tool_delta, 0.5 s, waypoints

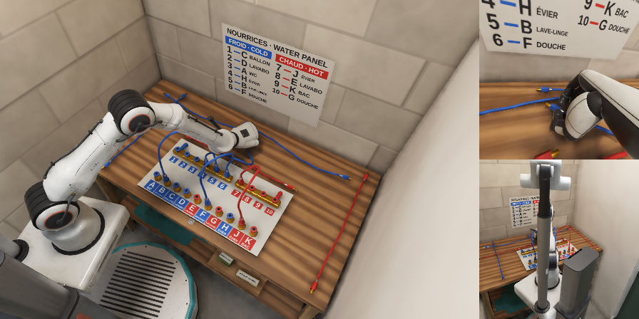R 6 1112 950, -10 89 45, 88 -13 46, 0, tips 25 50 156, 26 81 157, 9 62 94, -14 57 85, -30 58 76. Base. Camera 1124, 0 80 59, 100 0 0

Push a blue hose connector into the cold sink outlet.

R564458437508491481501t503525486i505478487m500502495r499502495l500501497 B500500500
